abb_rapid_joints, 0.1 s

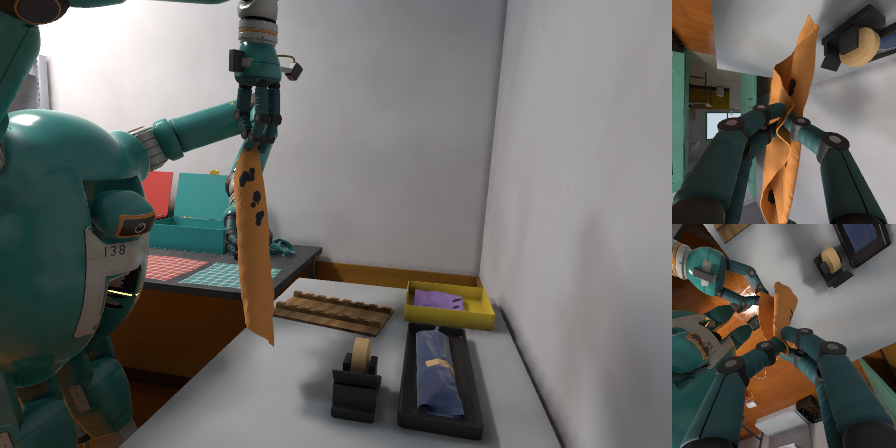R joints 131 54 -89 79 128 -99 90, 451 -108 429, -5 6 -100, 81 -58 -7, 0, tips 0 -7 146, 12 5 148, -12 1 146. L joints 119 58 -121 131 -27 -25 38, 419 -30 227, 40 -81 -44, 91 42 4, 0, tips 0 5 146, 12 -6 147, -12 -5 148. Torso joints 478. Base. Camera 694 -787 420, -15 97 -17, 99 16 5
T_ROB_R: MoveAbsJ [131.3,54.1,-88.9,79.3,128.3,-99.4,90.4], vmax, fine, tool0;
T_ROB_R: g_MoveTo 0.0;
T_ROB_R: Set_thumb [0.0,-7.1,146.3];
T_ROB_R: Set_index [11.5,4.6,148.3];
T_ROB_R: Set_middle [-11.5,0.7,145.8];
T_ROB_L: MoveAbsJ [118.7,58.3,-121.4,131.2,-27.3,-25.1,38.3], vmax, fine, tool0;
T_ROB_L: g_MoveTo 0.0;
T_ROB_L: Set_thumb [0.0,5.4,146.4];
T_ROB_L: Set_index [11.5,-5.8,147.0];
T_ROB_L: Set_middle [-11.5,-4.7,148.0];
Set_torso [478.0];
Set_base [0.0,0.0,0.0];

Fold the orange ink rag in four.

T_ROB_R: MoveAbsJ [131.0,58.1,-89.2,84.5,130.4,-97.3,98.4], vmax, fine, tool0;
T_ROB_R: g_MoveTo 0.5;
T_ROB_R: Set_thumb [0.0,9.8,137.6];
T_ROB_R: Set_index [11.5,-11.2,141.1];
T_ROB_R: Set_middle [-11.5,-7.8,141.5];
T_ROB_L: MoveAbsJ [129.9,58.6,-127.8,133.1,-19.8,-18.2,36.9], vmax, fine, tool0;
T_ROB_L: Set_thumb [0.0,-11.3,137.8];
T_ROB_L: Set_index [11.5,6.2,141.5];
T_ROB_L: Set_middle [-11.5,9.4,141.0];
Set_base [0.2,0.1,0.0];
